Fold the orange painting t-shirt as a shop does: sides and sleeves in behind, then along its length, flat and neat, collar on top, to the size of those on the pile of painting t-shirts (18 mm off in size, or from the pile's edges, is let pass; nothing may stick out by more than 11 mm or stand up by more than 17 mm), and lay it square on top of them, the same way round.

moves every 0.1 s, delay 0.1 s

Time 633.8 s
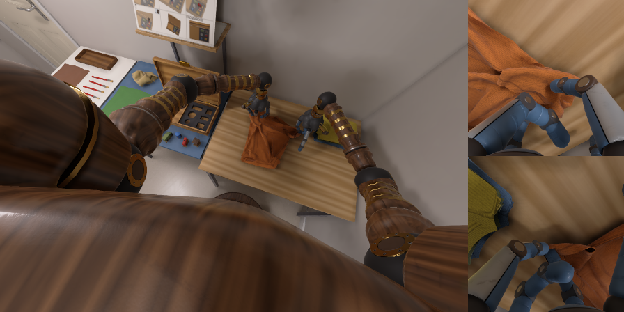C569 R613722378499600497405500531000t500493677i640500661m500512679r526500613e626638277 L539721409499600500405499531040t500524679i474500614m500464680r360500660e453616361 E518569

Lt500499498m500507500
Lm500508498
Lm500507498
hold
hold
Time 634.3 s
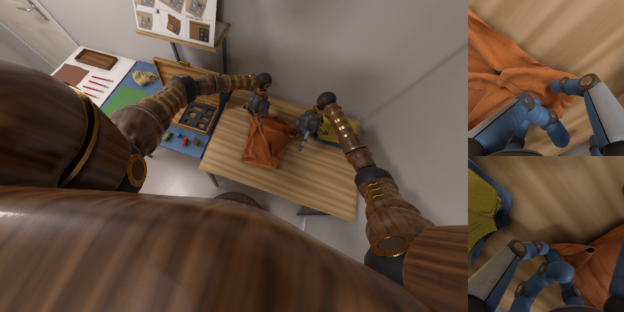C569 R613722378499600497405500531000t500493677i640500661m500512679r526500613e626638277 L539721409499600500405499531030t500524677i474500614m500474679r360500660e453616361 E518569

L495495503
L491492507500500499500
L489491509
L488492509
L487496511
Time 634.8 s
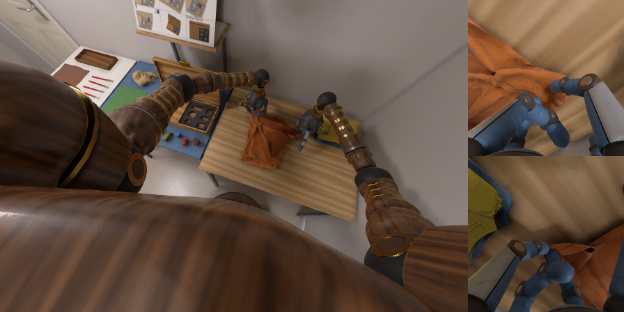C569 R613722378499600497405500531000t500493677i640500661m500512679r526500613e626638277 L536718413500600500405500531029t500524677i474500614m500475679r360500660e450615362 E518569

L487500512
L489503509
L492506506
L496510503
R500499499 L499512500
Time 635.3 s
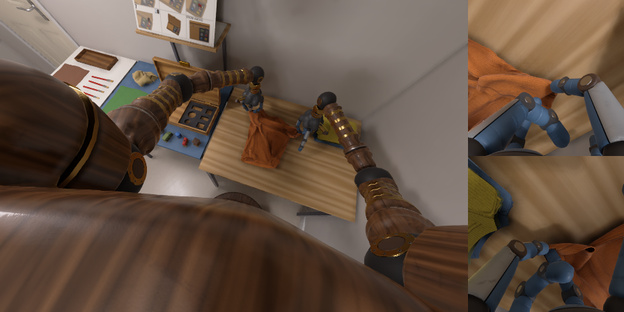C569 R613722378499600497405500531000t500493677i640500661m500512679r526500613e626638277 L531720418500600500405501531029t500524677i474500614m500475679r360500660e448615362 E518569

L499513499
L499512499
L499507499
hold
hold
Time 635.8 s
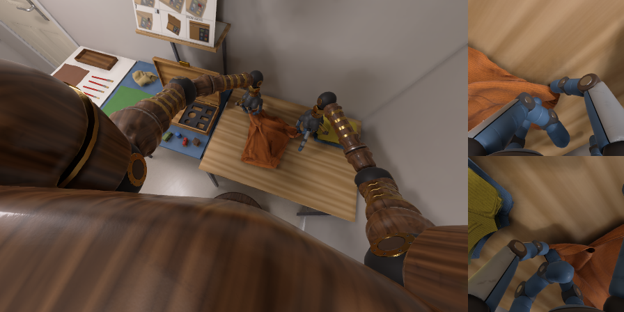C569 R613722378499600497405500531000t500493677i640500661m500512679r526500613e626638277 L530726418500600500405500531029t500524677i474500614m500475679r360500660e451617360 E518569

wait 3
L499500499
L499501499
hold
L500500498
L500501498
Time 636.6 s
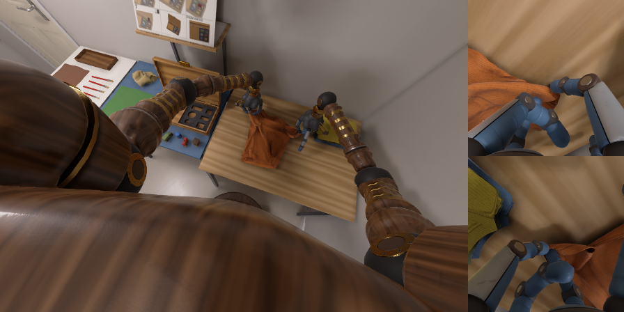C569 R613722378499600497405500531000t500493677i640500661m500512679r526500613e626638277 L530726418500600500405500531029t500524677i474500614m500475679r360500660e451618360 E518569

L499501499
L499500499
L499501499
hold
hold
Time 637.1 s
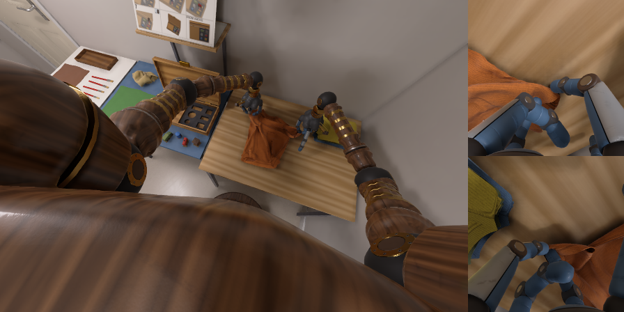C569 R613722378499600497405500531000t500493677i640500661m500512679r526500613e626638277 L530727418500600500405500531028t500524677i474500614m500476678r360500660e452618360 E518569

hold
Lt500494500m500505500
Lt500495503
L499500499t500495503m500505500
Lt500495502m500505500
Lt500491499m500505500
Lt500488496m500505500
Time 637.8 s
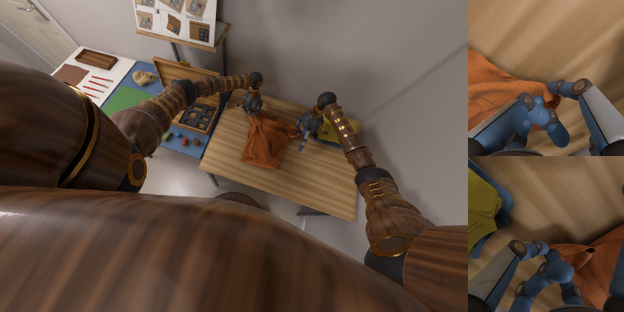C569 R613722378499600497405500531000t500493677i640500661m500512679r526500613e626638277 L530727418500600500405500531016t500518680i474500614m500482678r360500660e452618360 E518569

Lt500489495m500505499
Lm500505499
Lt500495498m500506499
Lt500496498m500507498
Lm500508497
Lm500509496
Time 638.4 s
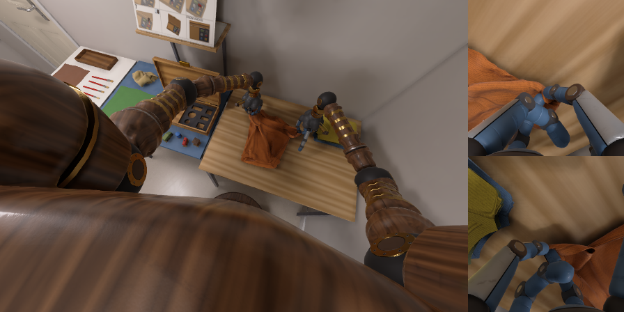C569 R613722378499600497405500531000t500493677i640500661m500512679r526500613e626638277 L531727418501600500405501531001t500507677i474500614m500486679r360500660e452618360 E518569

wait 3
R499498500 L498498499
R499497500 L497493499500501501500
R499495500 L495487500
R498494499 L494482501
R498493499 L492481501
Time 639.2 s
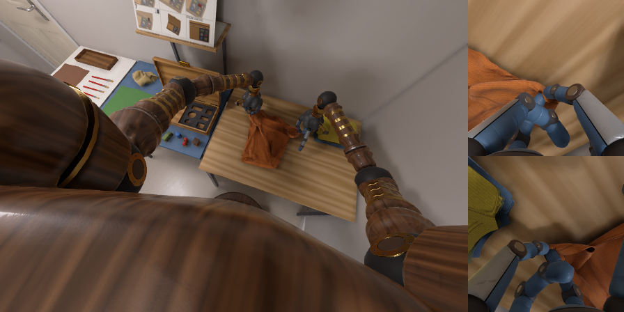C569 R613721378499600497405500531000t500493677i640500661m500512679r526500613e626637277 L530724418500600500405500532001t500507677i474500614m500487679r360500660e450617360 E518569

R498494500 L489483501
R499494501 L487485502
R498494501 L485486502
R498494501 L482489503
R498494501 L481491503e488494502
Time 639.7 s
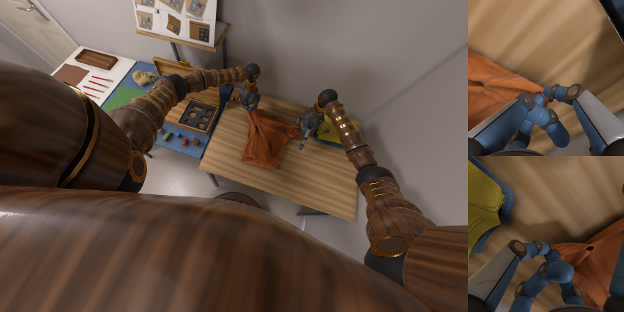C569 R613718379499600497405500531000t500493677i640500661m500512679r526500613e627637277 L524716420500600500405500532001t500508677i474500614m500487679r360500660e442614362 E518569

R499495501 L481493502
R499496501 L483495502
R499497501 L488497501
L493498501
hold
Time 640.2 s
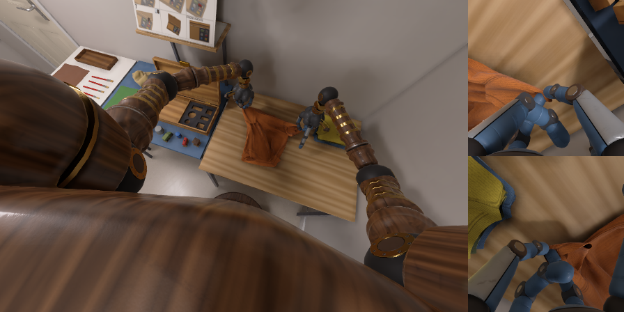C569 R612716380499600497405500531000t500493677i640500661m500512679r526500613e627636279 L515713421500600500405500532001t500508677i474500614m500487680r360500660e434613362 E518569

L500499499
hold
hold
hold
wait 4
R500492500 L500496499
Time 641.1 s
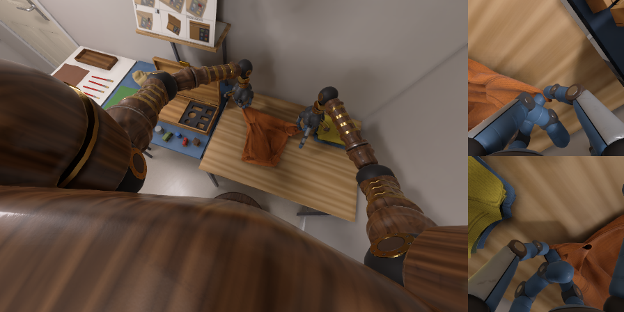C569 R612716380499600497405500531000t500493677i640500661m500512679r526500613e627636279 L515713421500600500405500532001t500508677i474500614m500487680r360500660e434613361 E518569

R500485501 L501493500
R500483501 L501493500
R499485500 L501495499
R499491498 L500498498
R499498495 L500501495
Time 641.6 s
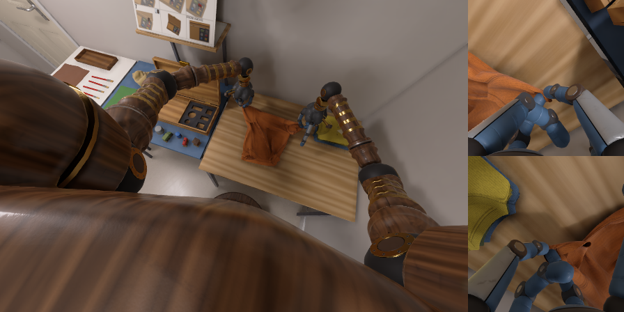C569 R612710380499600497405500531000t500493677i640500661m500512679r526500613e628634279 L515710422500600500405500532001t500508677i474500614m500487680r360500660e434612362 E518569

R496507488 L497509488
R493515480 L494515482
R492518476 L493517479
R492517477 L493517479e494509493
R493516479 L494516481
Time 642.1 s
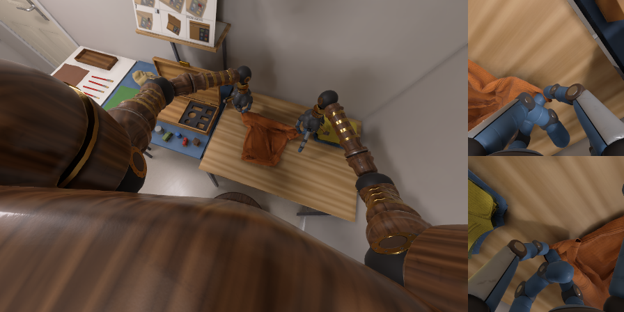C569 R609716372499600497405500531000t500493677i640500661m500512679r526500613e628640272 L513717414500600500405500532001t500508677i474500614m500487680r360500660e430616359 E518569

R494515481e498508487 L494515484
R495513483 L496513485
R495509486 L496510488
R494499492499500501500 L497505493
R493489498
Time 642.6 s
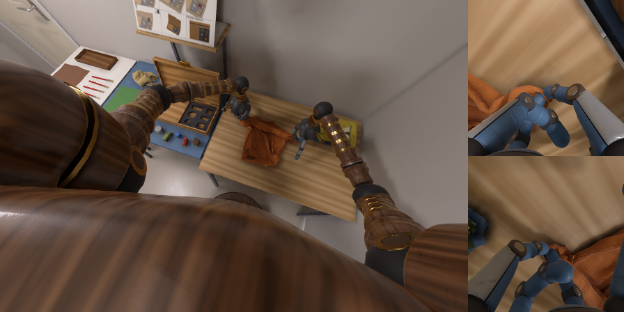C569 R606723364499600497405500531000t500493677i640500661m500512679r526500613e626645263 L511725407500600500405500532001t500508677i474500614m500487680r360500660e426621355 E518569

R491483503499500500500
R488483504499500500500
R485486505
R483491506499500500500
R479495507498500500500
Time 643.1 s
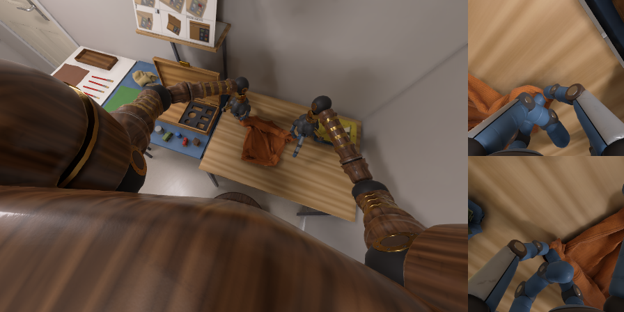C569 R600715366498600495405500531000t500493677i640500661m500512679r526500613e626644266 L511725407500600500405500532001t500508677i474500614m500487680r360500660e426621355 E518569

R477498508
R477500509499500501500
R479502508
R481508506
R484513505500500500500
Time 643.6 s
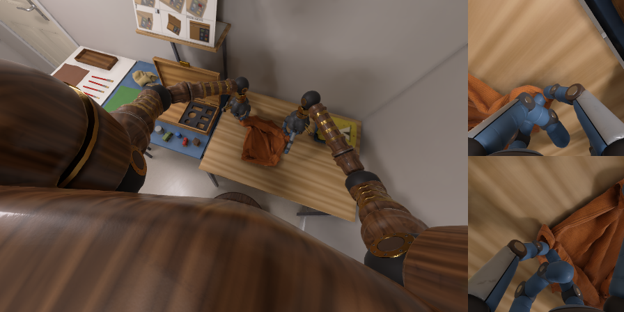C569 R588716370498600492405500531000t500493677i640500661m500512679r526500613e621643275 L511725406500600500405500532001t500508677i474500614m500487680r360500660e426621355 E518569

R487514504
R490512503500500501500
R494507501
R498502500500500500500
hold
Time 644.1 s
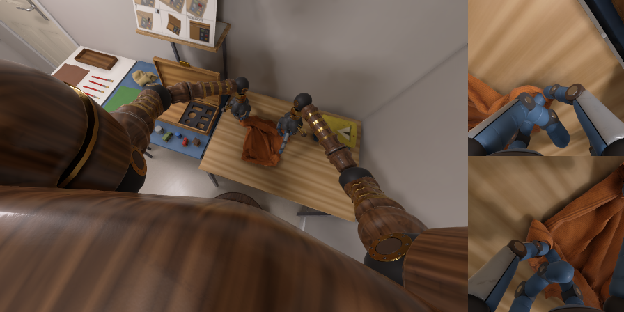C569 R583722372497600492405500531000t500493677i640500661m500512679r526500613e616644279 L511725406500600500405500532001t500508677i474500614m500487680r360500660e426621355 E518569

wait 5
L501499499
hold
hold
hold
hold
Rt500490503m500505501
hold
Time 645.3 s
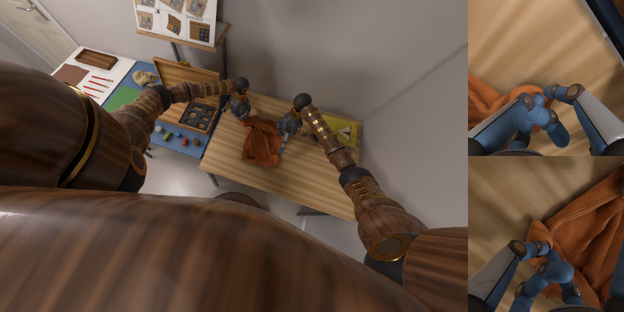C569 R583722373497600492405500531000t500493677i640500661m500512679r526500613e616644279 L511725406500600500405500532001t500508677i474500614m500487680r360500660e426621355 E518569

Rt500490502
Rt500490502m500505501
Rt500490501m500505500
Rt500490501m500505500
Rm500505500
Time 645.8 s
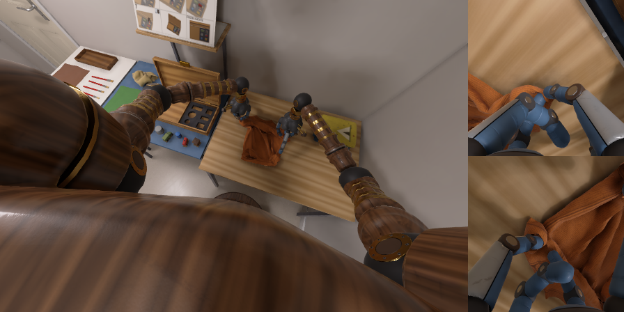C569 R583722373497600492405500531022t500478680i640500661m500519680r526500613e616644279 L511725406500600500405500532001t500508677i474500614m500487680r360500660e426621355 E518569

Rt500498499m500505500
Rt500502498m500505500
Rt500503497m500505500
Rt500503497m500503499
hold
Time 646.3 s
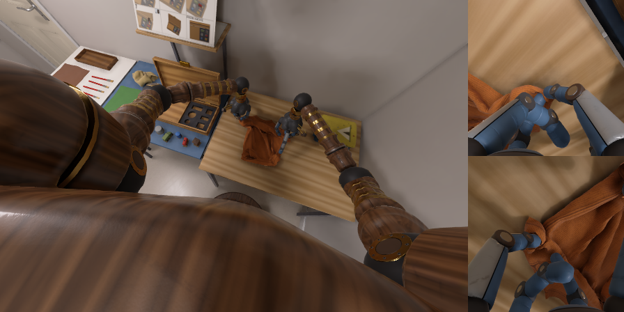C569 R583722373497600492405500531032t500475678i640500661m500526680r526500613e616644279 L511725406500600500405500532001t500508677i474500614m500487680r360500660e426621355 E518569

hold
R500496499e503496504
R499492499
R500489500
R499488500
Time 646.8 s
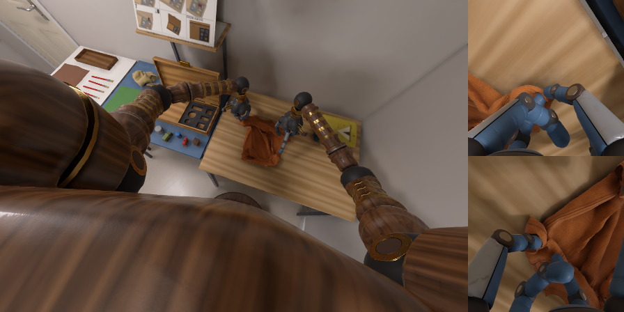C569 R583720373497600492405500531031t500476676i640500661m500527679r526500613e617643279 L511725406500600500405500532001t500508677i474500614m500487680r360500660e426621355 E518569

R500488500
R500493500
hold
hold
R500499499
R502497500
